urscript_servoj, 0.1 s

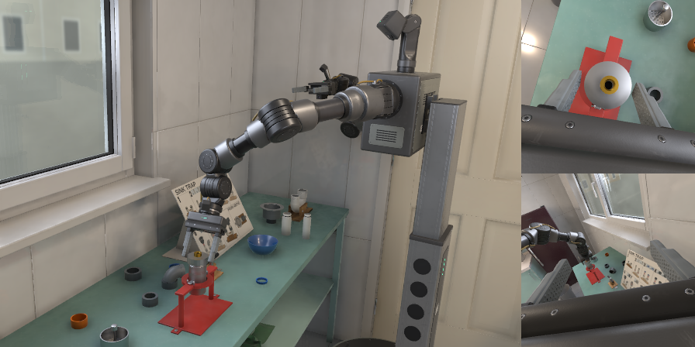R joints 53 25 -21 140 -65 -18 -75, 446 -17 610, 35 94 -7, 93 -35 -9, 110. L joints 80 67 -121 68 -60 -21 17, 389 762 184, -10 53 -84, 98 18 0, 71. Torso joints 897. Camera -394 1822 779, 47 -84 -25, -87 -50 5
servoj([0.9197, 0.4414, -0.3658, 2.4369, -1.1300, -0.3081, -1.3066]) # right
rq_move(0) # right
servoj([1.3909, 1.1686, -2.1129, 1.1858, -1.0424, -0.3664, 0.3026]) # left
rq_move(89) # left
set_torso([0.897])

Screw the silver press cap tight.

servoj([0.9205, 0.4413, -0.3661, 2.4379, -1.1303, -0.3088, -1.3052]) # right
servoj([1.3956, 1.1928, -2.0958, 1.1641, -1.0196, -0.2844, 0.2463]) # left
